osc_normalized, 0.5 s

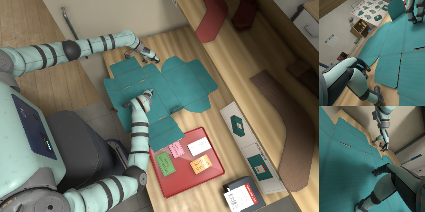R 464 62 13, 3 1 -100, 76 65 3, 81, tips 13 -10 103, 17 89 104, 3 90 105. L 611 258 8, 10 -9 -99, -73 67 -14, 29, tips 13 -11 91, 13 -68 92, 5 -37 62. Base. Camera 281 -315 912, 23 33 -92, 85 -53 2

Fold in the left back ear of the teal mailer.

[-0.003, -0.001, 0.002, 0.000, 0.000, 0.000, -0.78, 0.000, 0.000, 0.000, 0.000, 0.000, 0.000, -0.001, -0.006, 0.001, -0.006, -0.047, -0.049, -0.005, 0.004, -0.007, 0.27, 0.000, 0.000, 0.000, 0.000, 0.000, 0.000, 0.000, 0.000, 0.000, 0.000, 0.000, 0.000]
